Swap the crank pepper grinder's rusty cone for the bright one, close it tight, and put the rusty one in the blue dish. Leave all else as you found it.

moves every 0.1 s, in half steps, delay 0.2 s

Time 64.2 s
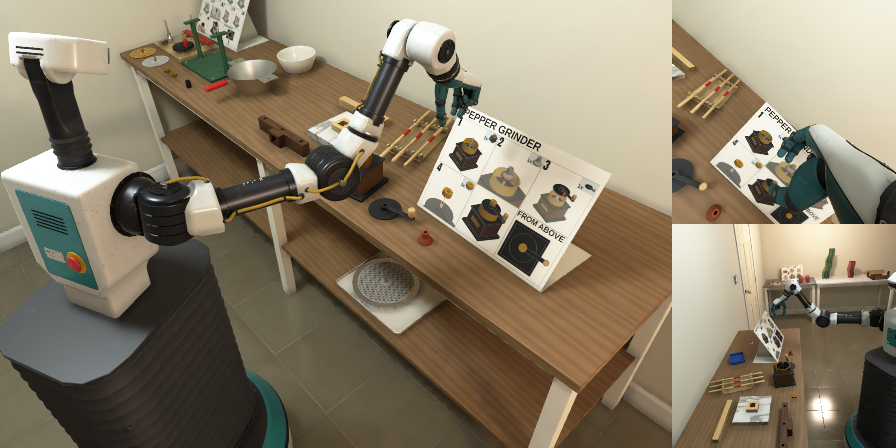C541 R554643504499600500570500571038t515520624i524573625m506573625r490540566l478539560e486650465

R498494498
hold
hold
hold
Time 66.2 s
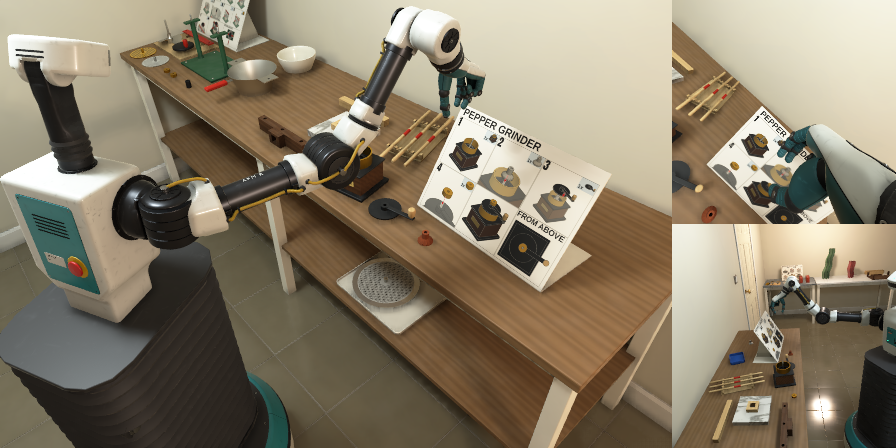C541 R555638504500600500569500572038t515520624i524573625m506573625r490540566l478539560e486644467

B489487509
B488485510
B488484511
B487483512
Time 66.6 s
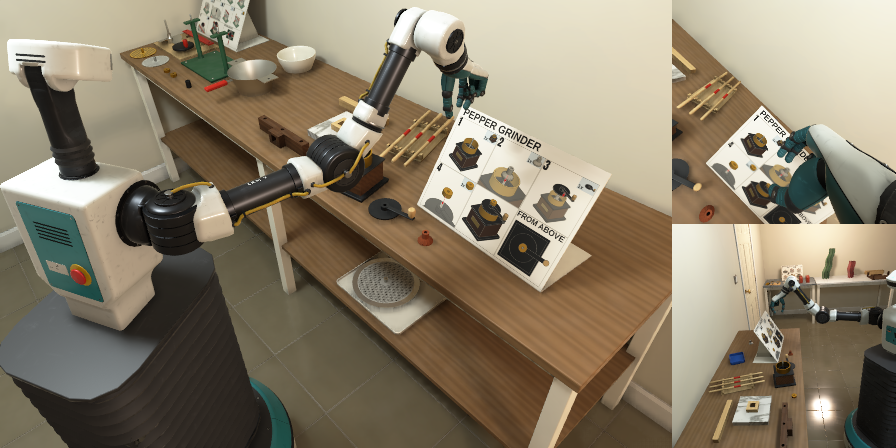C541 R557638503500600500568500574038t515520624i524573625m506573625r490540566l478539560e488644464

B486482513
B485480514
B483478515
B482478515
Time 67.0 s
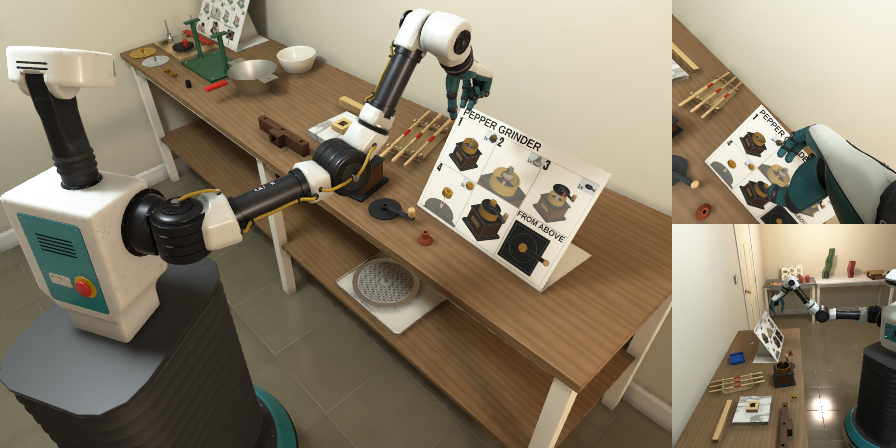C541 R559638502500600500565500576038t515520624i524573625m506573625r490540566l478539560e491644461

B482477516
B481475517
B480474518
B479473519
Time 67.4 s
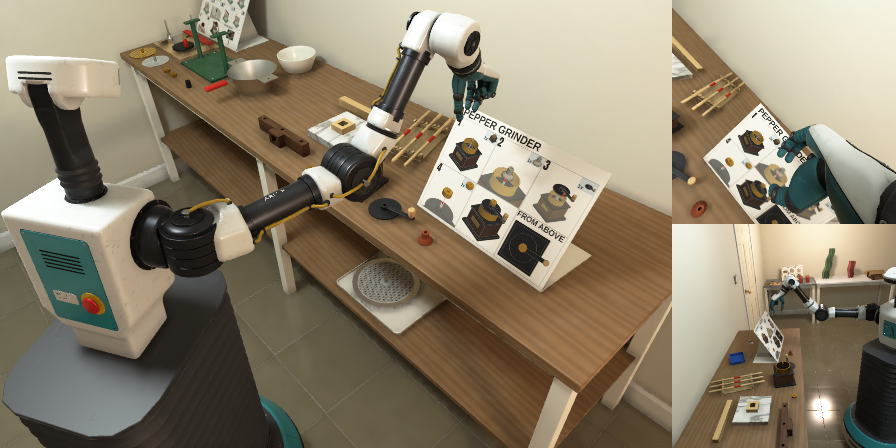C541 R561638500500600500562500579038t515520624i524573625m506573625r490540566l478539560e496644456

B479472519
B478470520
B477469521
B476469522
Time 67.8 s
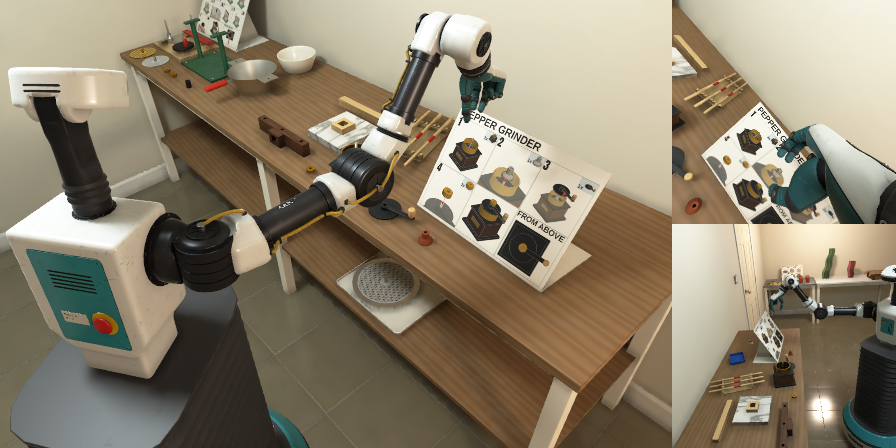C541 R564638498500600500557500582038t515520624i524573625m506573625r490540566l478539560e501644451

B475467523
B475467523
B474466523
B473465524
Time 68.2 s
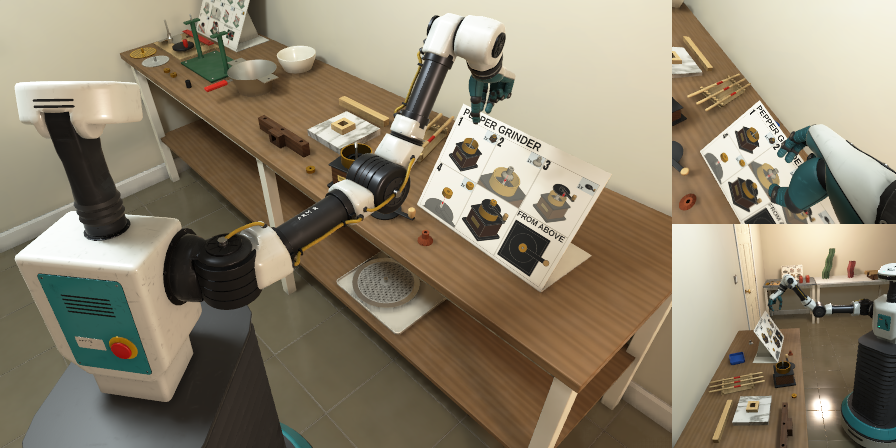C541 R569638496500600500551500586038t515520624i524573625m506573625r490540566l478539560e509644445

B473463525
B472463525
B471462526
B471462527
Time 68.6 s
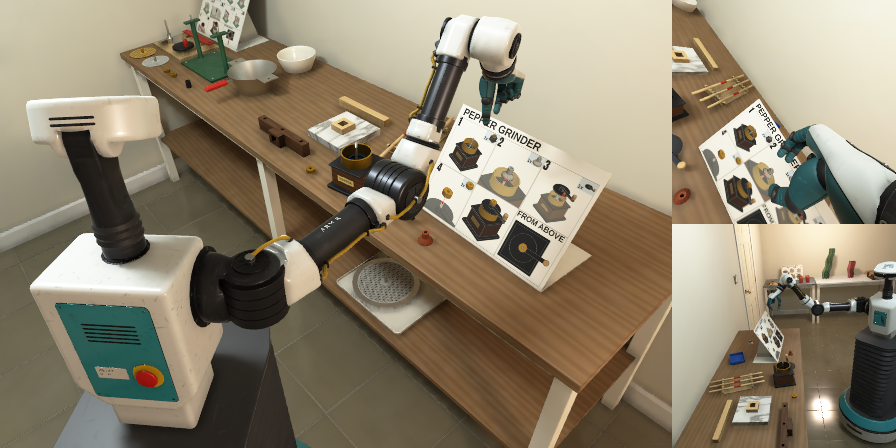C541 R573638494500600500545500589038t515520624i524573625m506573625r490540566l478539560e517644439

B471461527
B471460527
B470460527
B469459528
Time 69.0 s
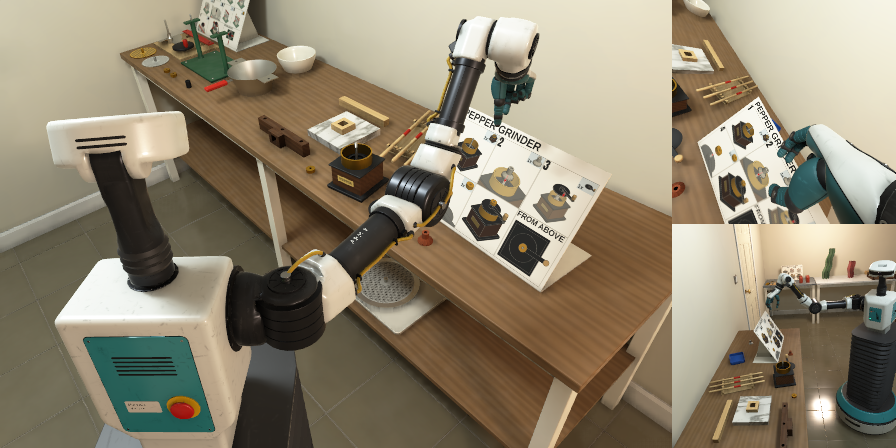C541 R578638493500600500538500593038t515520624i524573625m506573625r490540566l478539560e526644433

B469459528
B469458529
B469458529
B468457529
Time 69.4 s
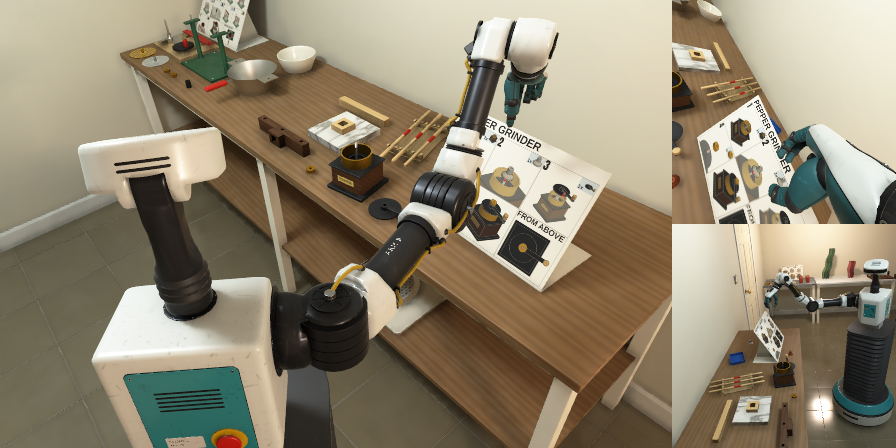C541 R583638492500600500531500595038t515520624i524573625m506573625r490540566l478539560e537644428

B468457529
B467457530
B468457530
B467456530
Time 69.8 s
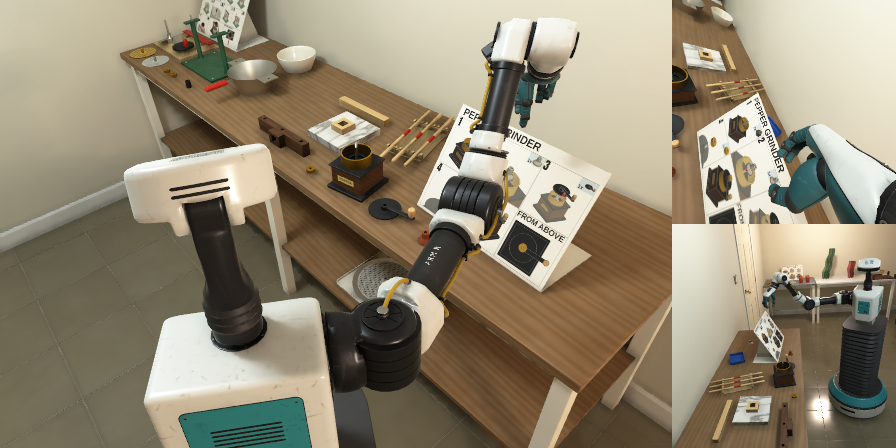C541 R590638491500600500522500598038t515520624i524573625m506573625r490540566l478539560e549644424

B468456530
B467456530
B467456530
B467456530
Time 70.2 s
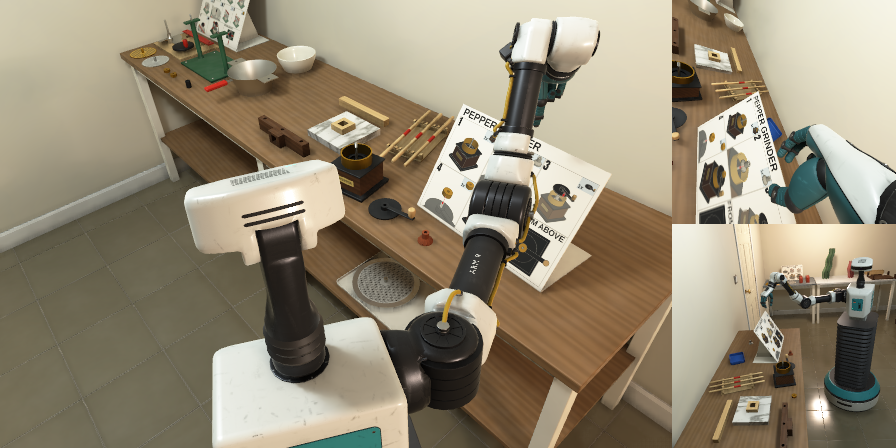C541 R596638491500600500513500599038t515520624i524573625m506573625r490540566l478539560e561644420

B467456530
B467457530
B468457529
B468457529
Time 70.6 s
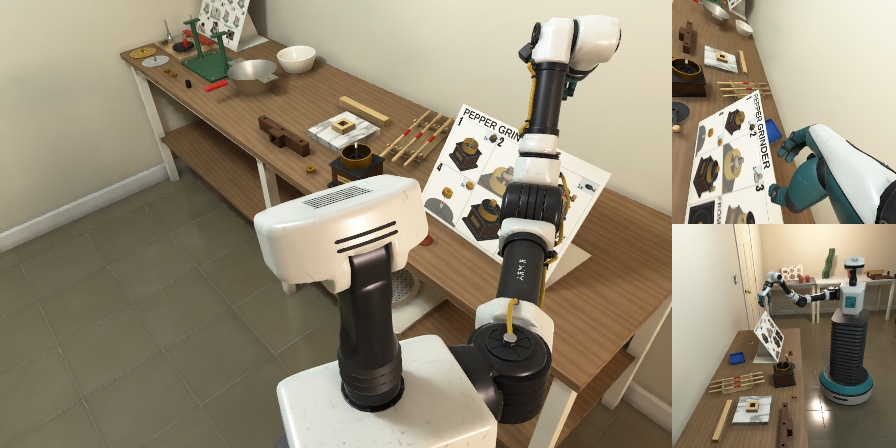C541 R602638491500600500504500600038t515520624i524573625m506573625r490540566l478539560e573644418

B468457529
B469458529
B469458529
B468458529
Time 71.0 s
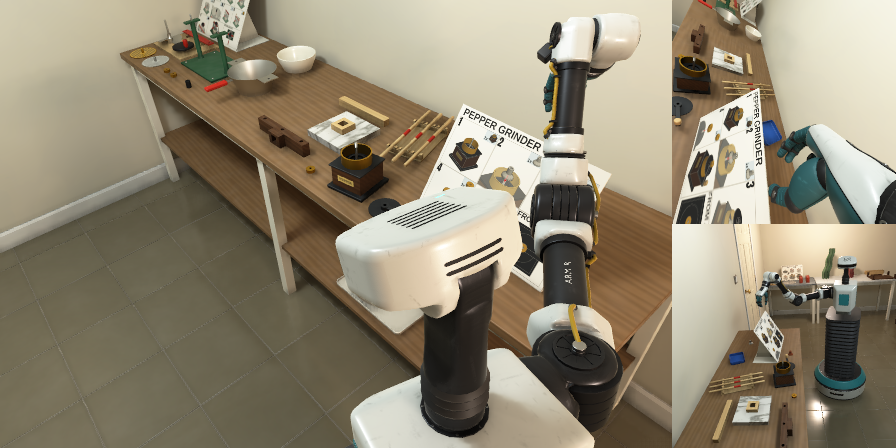C541 R608638492500600500496500600038t515520624i524573625m506573625r490540566l478539560e586644416

B469458529
B469459528
B470460527
B470461527
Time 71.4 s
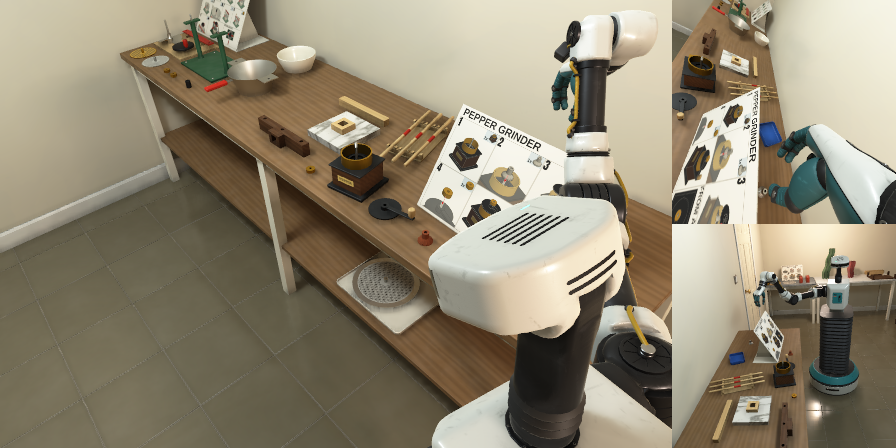C541 R613638493500600500488500599038t515520624i524573625m506573625r490540566l478539560e598644416

B471461527
B472462526
B472462526
B472463525
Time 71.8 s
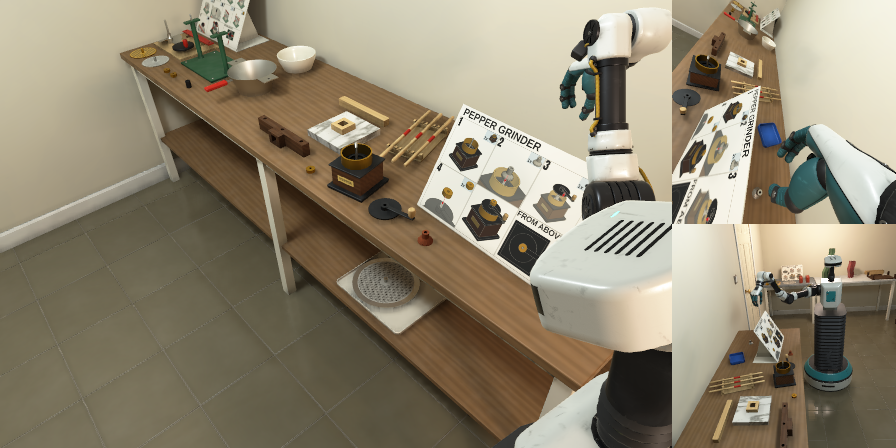C541 R618638495500600500480500598038t515520624i524573625m506573625r490540566l478539560e609644416

B473464525
B473465524
B474466524
B475466523
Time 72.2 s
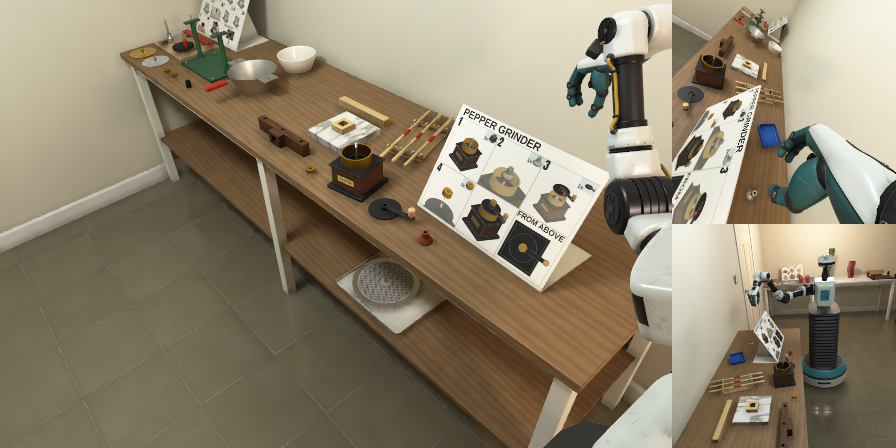C541 R624638497500600500472500596038t515520624i524573625m506573625r490540566l478539560e620644418

B476467522
B476469522
B477470521
B477471520
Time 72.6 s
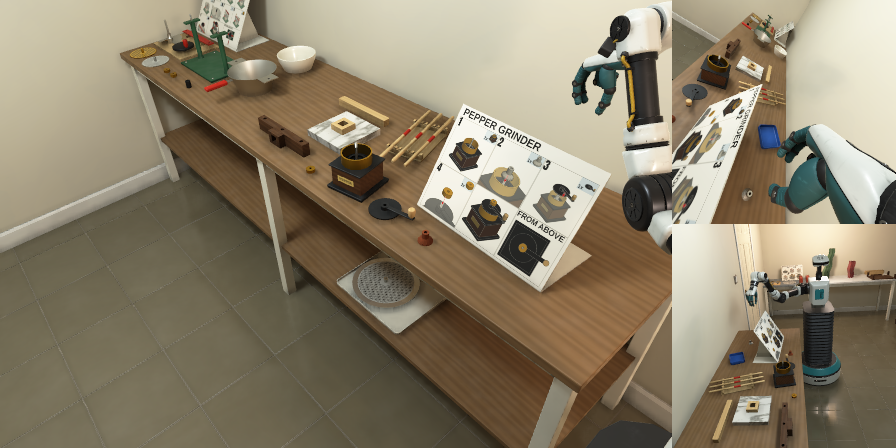C541 R628638499500600500466500594038t515520624i524573625m506573625r490540566l478539560e629644420

B479472519
B479473519
B481474518
B481475517
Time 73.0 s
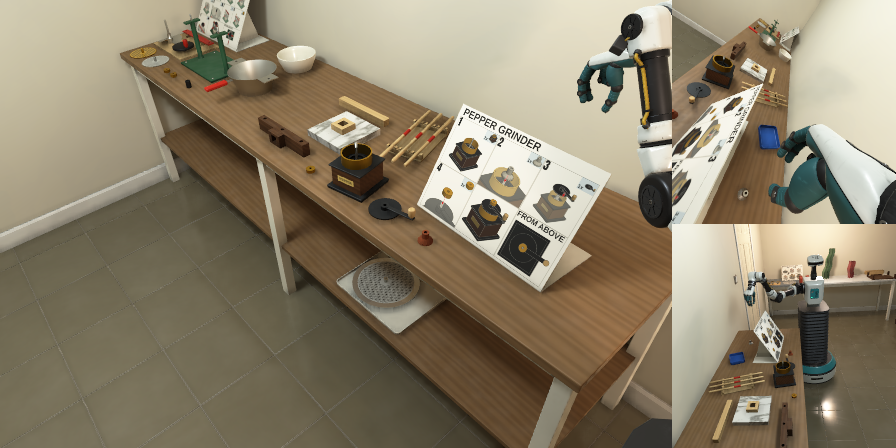C541 R631638501500600500460500592038t515520624i524573625m506573625r490540566l478539560e638644422

B482477516
B483478515
B484479514
B485480514
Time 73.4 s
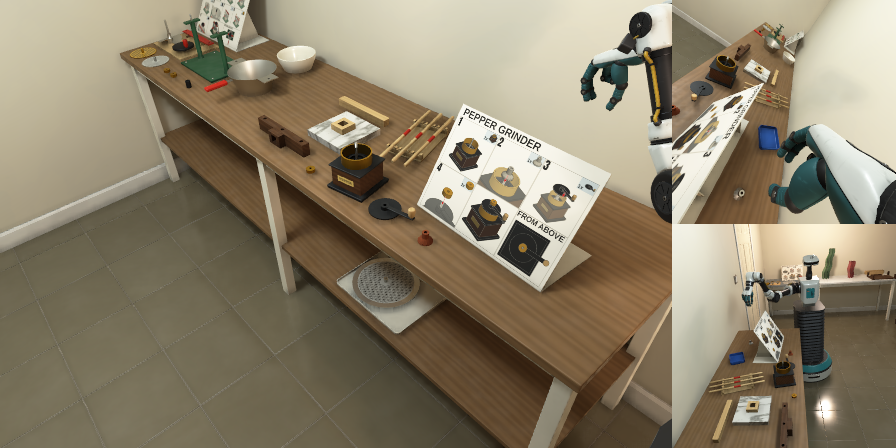C541 R634638503500600500456500590038t515520624i524573625m506573625r490540566l478539560e645644424

B486482513
B487483512
B488485510
B489486510
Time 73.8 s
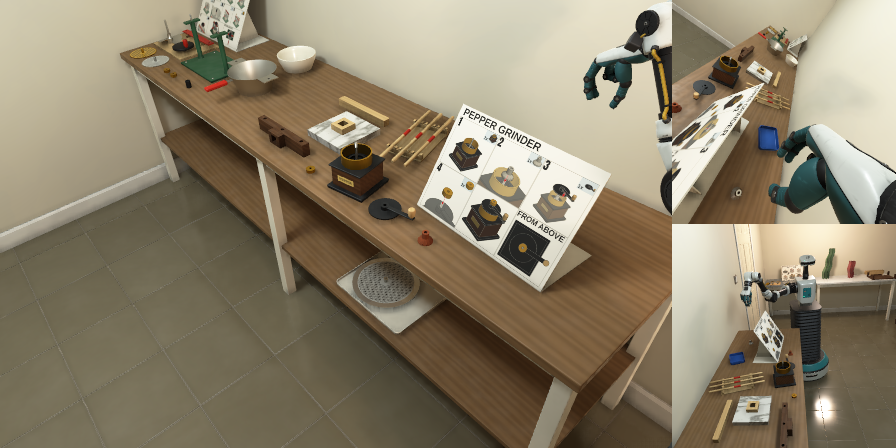C541 R636638504500600500452500588038t515520624i524573625m506573625r490540566l478539560e650644427

B490487509
B491488508
B492490507
B493491506
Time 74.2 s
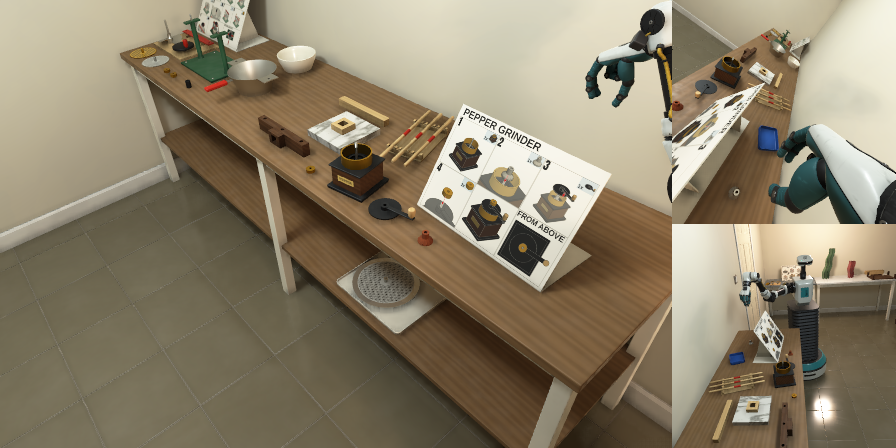C541 R638638505500600500450500587038t515520624i524573625m506573625r490540566l478539560e654644428

B494493505
B495494504
B497496503
B498497502
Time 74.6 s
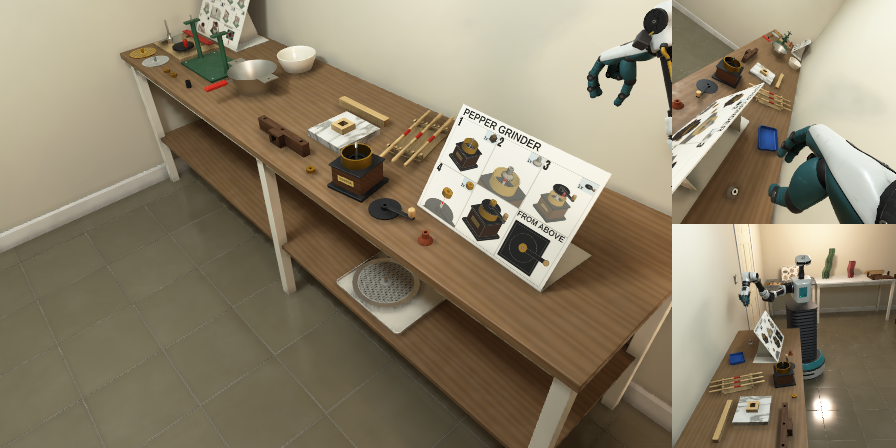C541 R639638506500600500448500586038t515520624i524573625m506573625r490540566l478539560e656644429

hold
hold
hold
R504522498500494500500
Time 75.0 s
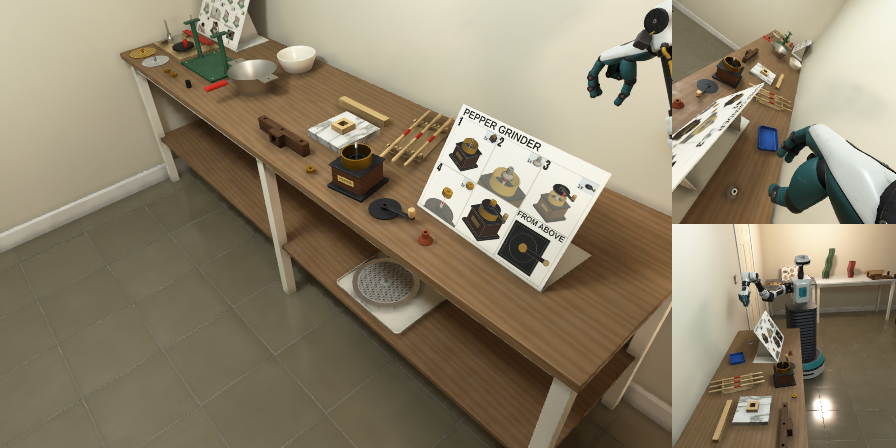C541 R639638506500600500448500585038t515520624i524573625m506573625r490540566l478539560e657644430

R506554501500488500500
R511584505500480500500
R511600505500476500500
R511610505500474502500
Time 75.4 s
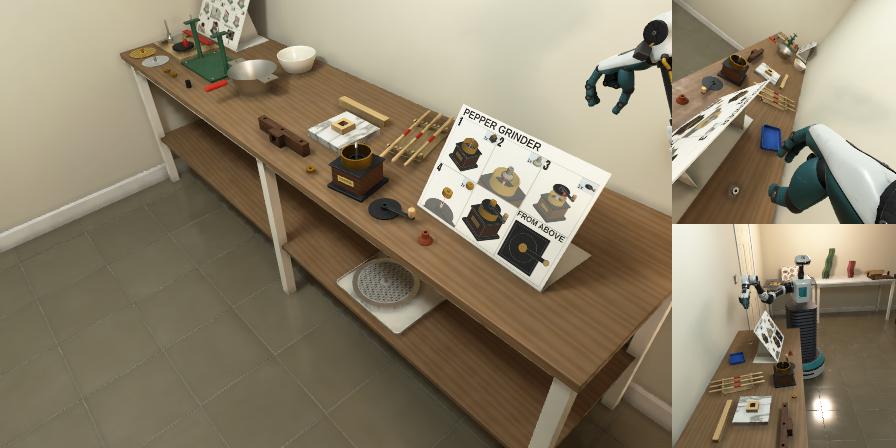C541 R640645507500600500443500582038t515520624i524573625m506573625r490540566l478539560e660648430

R511612505500474502500
R511610505500474502500
R508610503500474500500
R506614501500482500500
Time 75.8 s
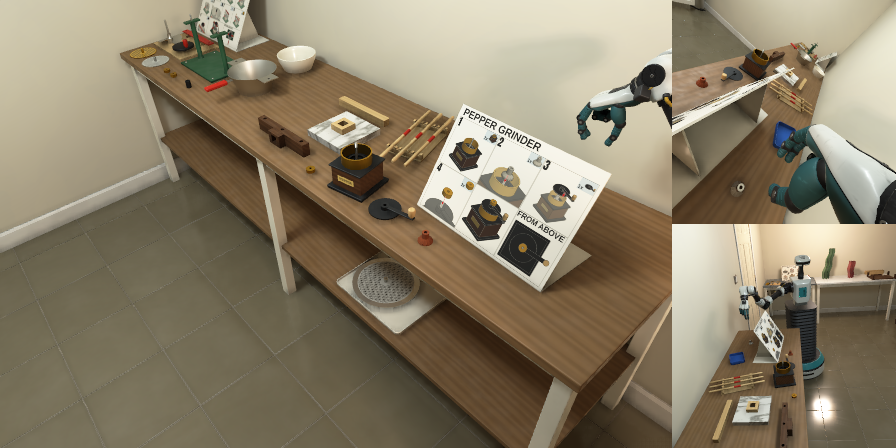C541 R642668509500600500429500571038t515520624i524573625m506573625r490540566l478539560e675663430

R504614500500490502500
R502612498
R502606498
R500590496
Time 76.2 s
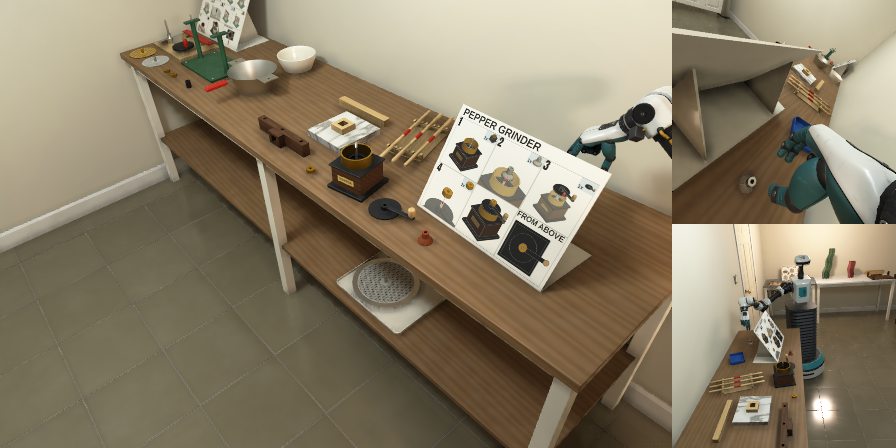C541 R643692510500600500422500562038t515520624i524573625m506573625r490540566l478539560e685672426

R500568496
R502538496
R502512496
hold
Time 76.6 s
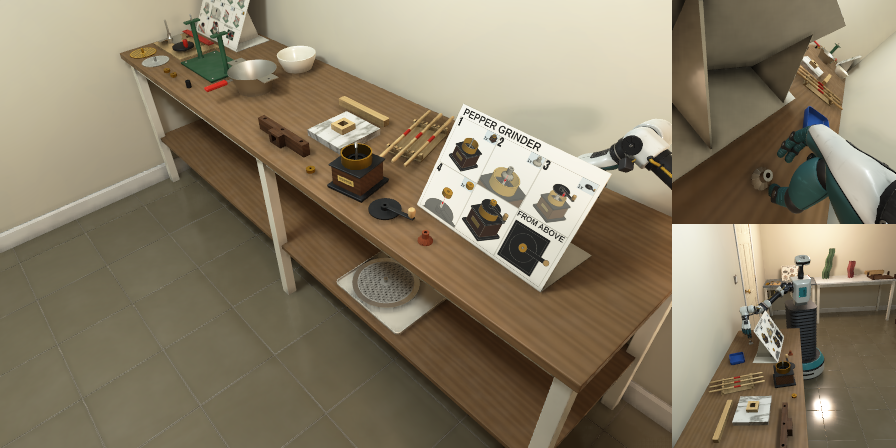C541 R643710510500600499422500562038t515520624i524573625m506573625r490540566l478539560e689679423

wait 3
R500496498
hold
hold
R502494496
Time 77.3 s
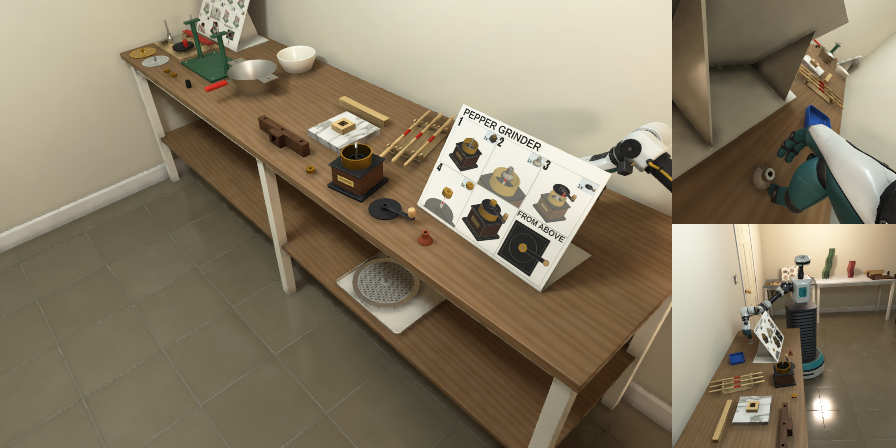C541 R643711510500600500422500562038t515520624i524573625m506573625r490540566l478539560e689680423

hold
hold
R500514496
R500532496
R500542496
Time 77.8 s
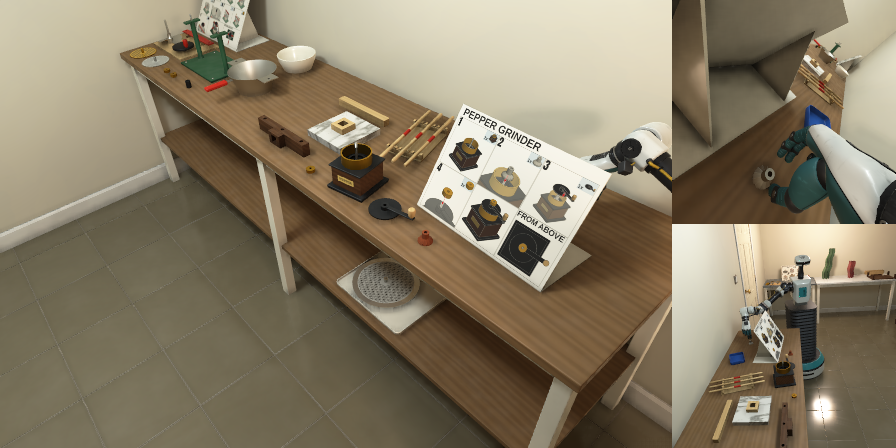C541 R643711510499600500422500562038t515520624i524573625m506573625r490540566l478539560e689680423

R502534498
R502524496
R502512496
R500504496
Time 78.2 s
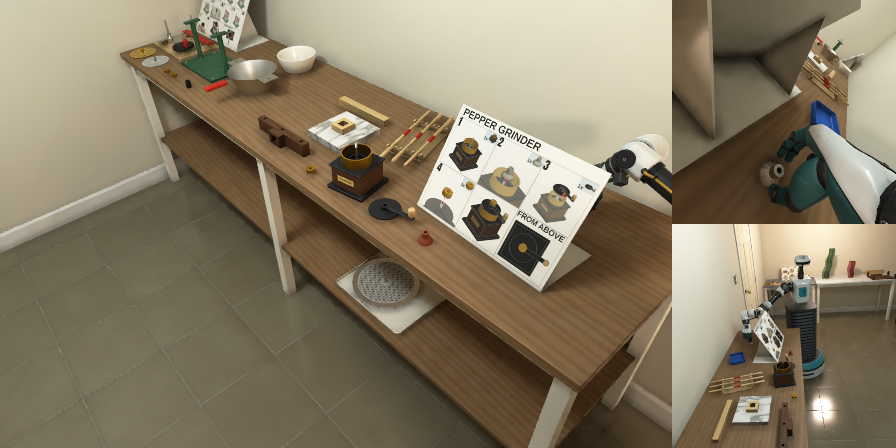C541 R643719510500600500422500562038t515520624i524573625m506573625r490540566l478539560e688683421

hold
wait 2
Rt500505500i500496500m500496500
hold
Rt500505500i500496500m500496500
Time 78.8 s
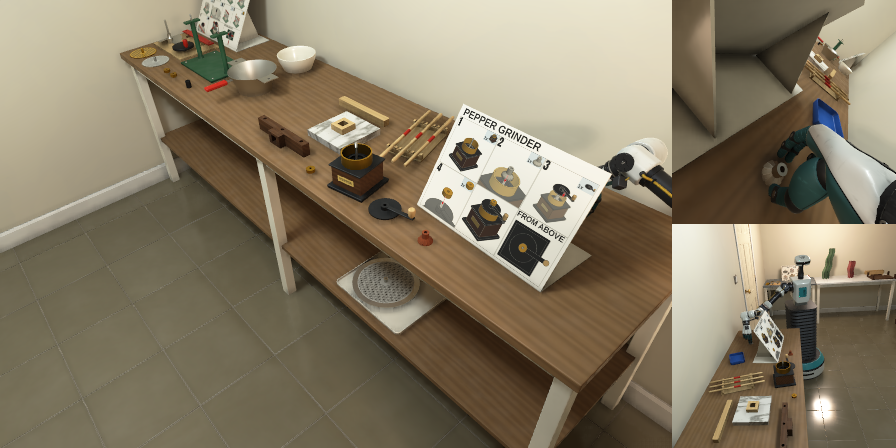C541 R643721510500600500422500562038t515520624i524573625m506573625r490540566l478539560e688683421

Rt500504500i500496500m500496500
Rt500504500i500496500m500496500
Rt500504500i500496500m500496500
Rt500504500i500496500m500496500
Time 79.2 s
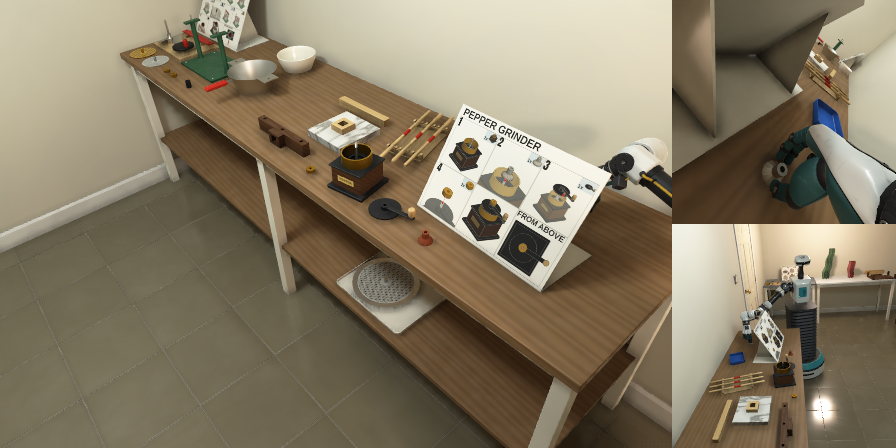C541 R643721510500600500422500562027t515526624i524568625m506568625r490540566l478539560e688683421

Rt500504500i500496500m500496500
Rt500504500i500496500m500496500
Rt500504500i500496500m500496500
Rt500499500i500495500m500496500
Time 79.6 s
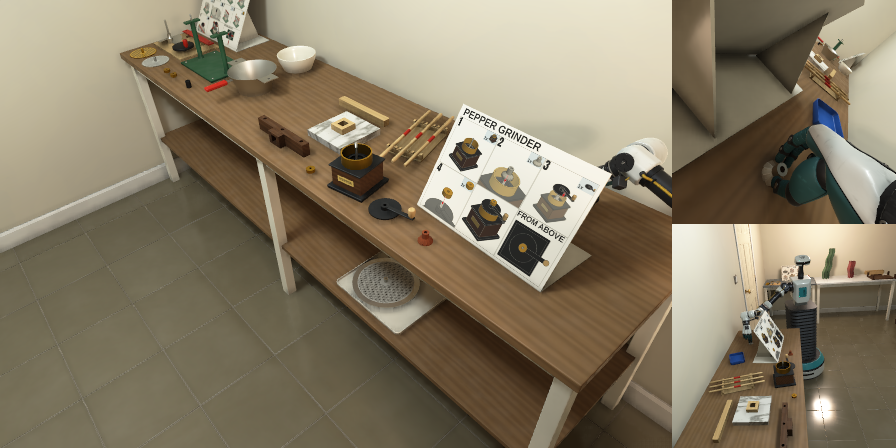C541 R643721510500600500422500562018t515530624i524563625m506564625r490540566l478539560e688683421

Rt500501500i500499500m500499500
Rt500507498i499499499m500499499r500500499l501500499
R502496496t501512496i499498498m500498498r500500497l501500497
Rt501513496i499496498m500496498
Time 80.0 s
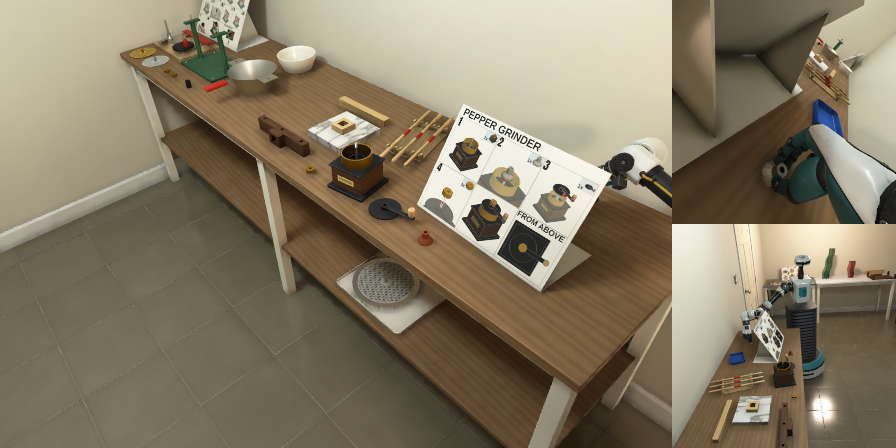C541 R643721510500600500422500562013t515531625i524559626m506560625r490540566l478539560e688683421

Rt501510497i499495498r500500497l501501497
R500488496i499494498m500495498r500500497l501501497
R500476496
R500460496r500500497l500500498
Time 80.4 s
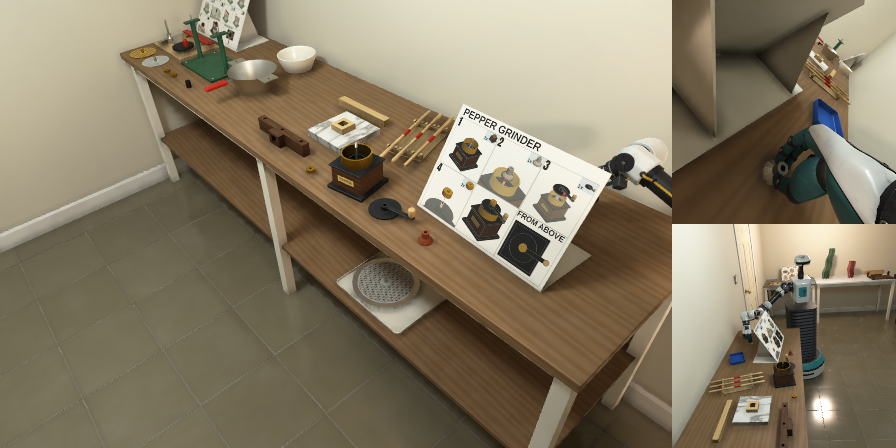C541 R643721510500600500422500562010t515535624i524561625m506560625r490540563l479539557e688683421

R500448496
R500432496r500501497l500500498
R500412496
R499396494
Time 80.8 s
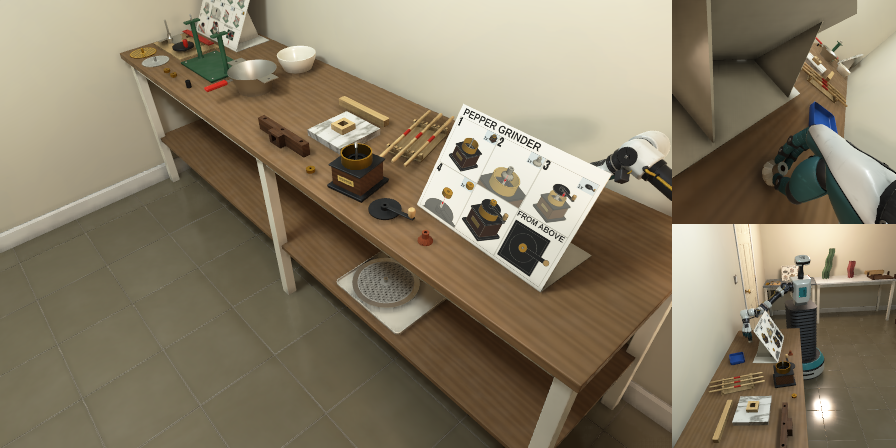C541 R643715510500600500422500562010t515535624i524560625m507560625r490540559l479540554e689682422

R499388494r500501498l500501499
R497386494
R497384494
R497384494r499501499l500501499
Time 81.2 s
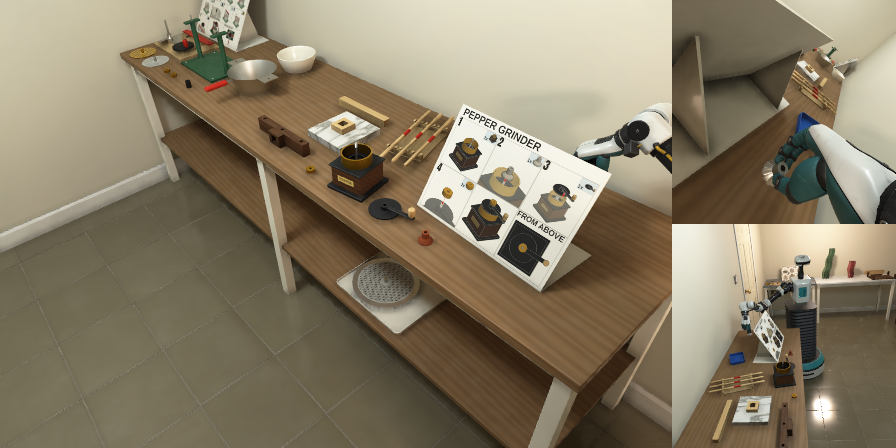C541 R642699510500600500422500562010t515535624i524560625m507560625r490541558l479540552e687675425

R497384494
R495386494
R495384492
R489386487
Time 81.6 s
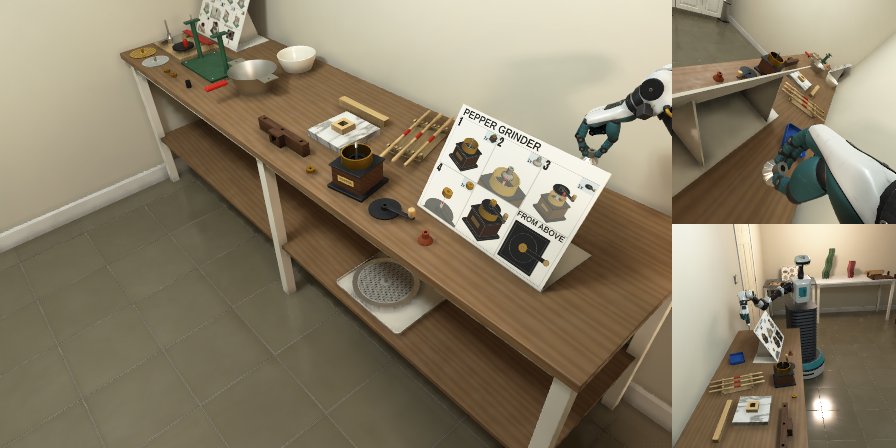C541 R642673509499600500422500562010t515535624i524560625m507560625r490542556l478541551e678665429

R478390480
R461400472
R442414462
R425432451
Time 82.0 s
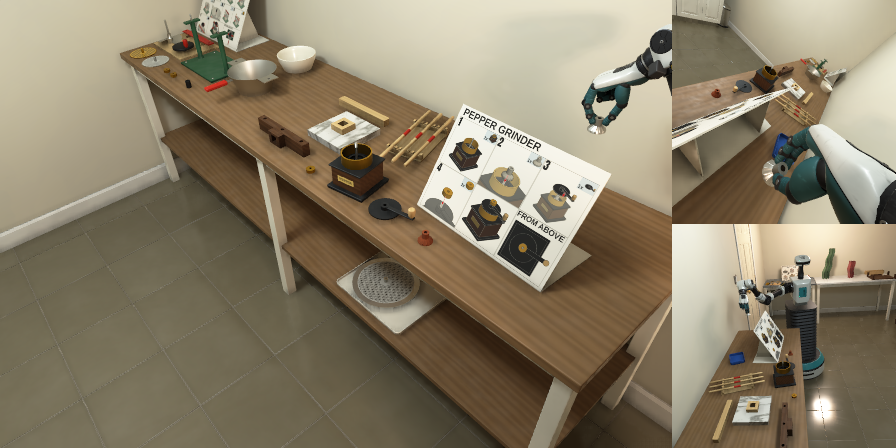C541 R639651508499600500422500562010t515535624i524560625m507560625r490543556l478542551e665649431

R414452444
R410472443
R410486443
R418494448
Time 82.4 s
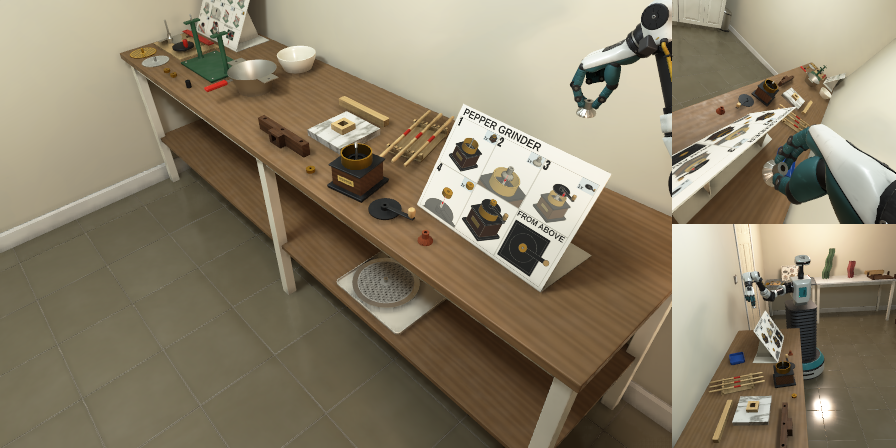C541 R625637499500600500422500562010t515535624i524560625m507560625r490543556l478542551e653642428

R433496454
R457496468
R480496482
R495496492
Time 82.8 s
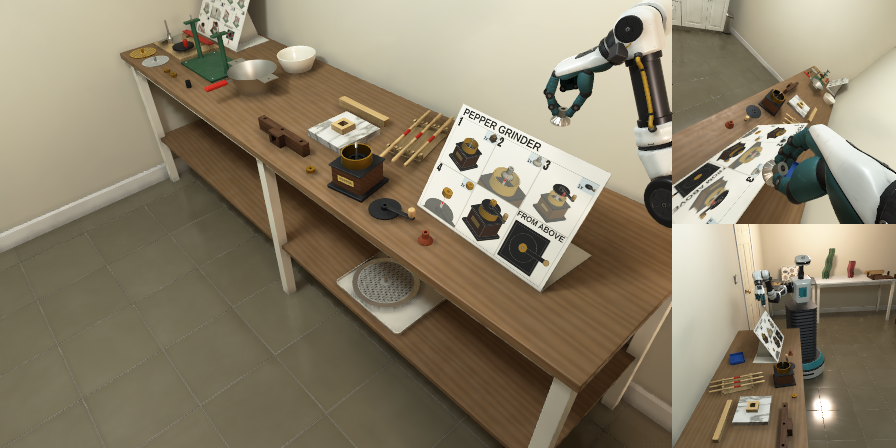C541 R608636489500600500422500562010t515535624i524560625m507560625r490543556l478542551e642646424

hold
hold
hold
hold
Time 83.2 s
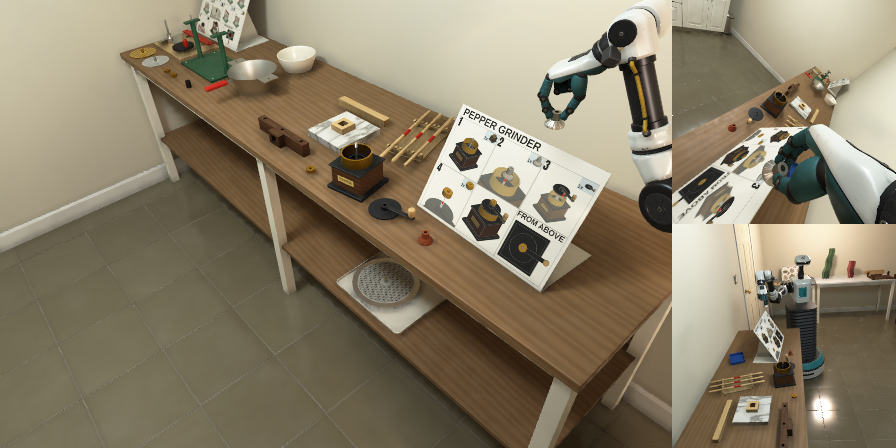C541 R606636487500600500422500562010t515535624i524560625m507560625r490543556l478542551e640646424

B501501499
B503504497
Rt502509498i499495499m499495498r500501500 B506507495
B508510493
B510513491
